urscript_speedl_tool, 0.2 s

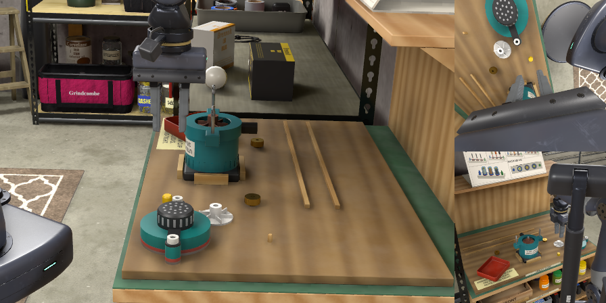R -79 373 1113, 0 100 0, -100 0 -1, 30. Camera 525, 1 35 94, 100 -3 0

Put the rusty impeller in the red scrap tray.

speedl(in_tool([-0.103, -0.050, -0.153, 0.00, 0.00, 0.00]), a=5)
rq_move(186)
